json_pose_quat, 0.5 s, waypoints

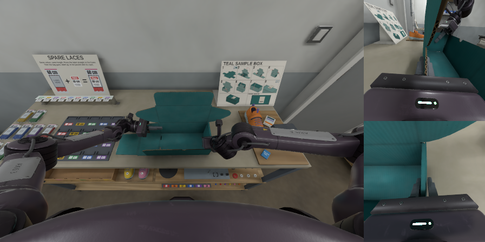R 451 -143 928, 62 6 -79, 10 -100 0, 16. L 524 122 930, 0 -100 -4, -100 0 -4, 2. Base. Head 0 52. Camera 129 0 1494, 61 0 -79, 0 -100 0
{"right": {"position": [0.451, -0.143, 0.928], "rotation": [0.017, -0.944, -0.047, -0.327], "gripper": 0.016}, "left": {"position": [0.524, 0.122, 0.930], "rotation": [0.478, 0.499, -0.522, 0.499], "gripper": 0.002}, "base": [0.000, 0.000, 0.000], "head": [-0.001, 0.908]}

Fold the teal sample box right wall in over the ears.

{"right": {"position": [0.455, -0.145, 0.933], "rotation": [0.019, -0.921, -0.047, -0.387]}, "left": {"position": [0.526, 0.126, 0.929], "rotation": [0.476, 0.503, -0.523, 0.496], "gripper": 0.000}, "base": [0.000, 0.000, -0.001]}
